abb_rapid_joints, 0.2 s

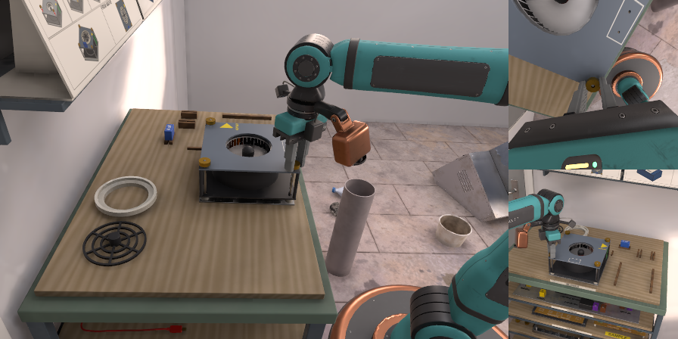R joints 14 -17 112 0 85 -149, 466 -99 125, 0 0 -100, -71 -71 0, 23. Camera 528 585 560, 3 -83 -56, -99 -8 7
MoveAbsJ [13.7,-17.5,112.3,0.0,84.9,-148.8], vmax, fine, tool0;
g_MoveTo 23.4;

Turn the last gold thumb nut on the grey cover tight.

MoveAbsJ [13.7,-17.4,112.3,-0.1,85.0,-116.3], vmax, fine, tool0;
g_MoveTo 17.9;
